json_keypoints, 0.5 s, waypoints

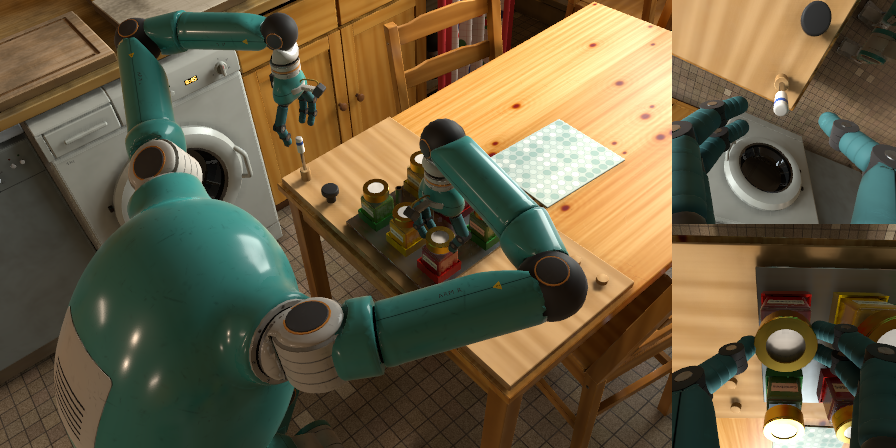R 458 -104 860, 0 1 -100, -7 100 0, 45, tips 0 -31 145, 12 31 147, -12 31 146. L 417 306 910, -1 1 -100, -91 -41 1, 62, tips 0 40 145, 12 -39 146, -12 -40 147. Base. Camera -91 -668 1747, 35 60 -73, 79 -60 -11
{"right": {"points": [458.0, -104.2, 980.2, 460.5, -136.3, 860.0, 456.0, -71.0, 860.3], "thumb": [0.0, -31.3, 145.1], "index": [11.5, 31.3, 146.6], "middle": [-11.5, 31.4, 146.3]}, "left": {"points": [418.4, 305.3, 1030.1, 379.4, 289.1, 910.4, 454.5, 323.1, 909.8], "thumb": [0.0, 40.1, 145.1], "index": [11.5, -39.1, 146.2], "middle": [-11.5, -39.7, 146.6]}, "base": [0.0, 0.0, 0.000]}

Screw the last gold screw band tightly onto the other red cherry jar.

{"right": {"points": [456.5, -104.1, 978.0, 434.6, -116.7, 858.0, 478.8, -91.4, 858.1], "thumb": [0.0, -11.0, 139.3], "index": [11.5, 14.7, 142.9], "middle": [-11.5, 14.8, 142.6]}, "left": {"points": [418.6, 304.6, 1030.2, 379.2, 288.4, 910.5, 455.2, 322.7, 909.9], "thumb": [0.0, 40.8, 145.1], "index": [11.5, -39.5, 146.2], "middle": [-11.5, -40.9, 146.7]}, "base": [-0.2, 0.0, 0.000]}
